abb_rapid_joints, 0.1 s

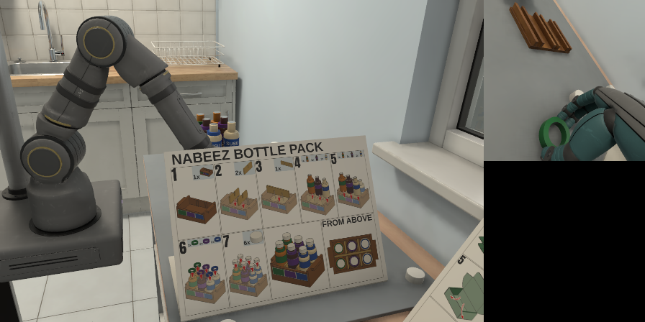R joints 12 23 -4 125 88 23 -119, 465 -40 22, 0 0 -100, 92 38 0, 36, tips 13 13 104, 18 62 105, 3 61 105. Torso joints 487. Base. Camera 219 -835 540, 26 88 -39, 96 -28 2
MoveAbsJ [12.3,22.9,-4.3,125.4,87.8,23.3,-119.4], vmax, fine, tool0;
g_MoveTo 36.4;
Set_thumb [12.6,12.7,104.3];
Set_index [18.1,62.0,105.3];
Set_middle [3.1,61.2,105.1];
Set_torso [487.0];
Set_base [0.0,0.0,0.0];

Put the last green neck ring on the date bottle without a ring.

MoveAbsJ [11.1,20.9,-4.6,125.5,83.8,23.2,-114.8], vmax, fine, tool0;
g_MoveTo 20.2;
Set_thumb [14.3,32.2,100.6];
Set_index [17.1,51.0,102.3];
Set_middle [3.1,56.0,103.6];
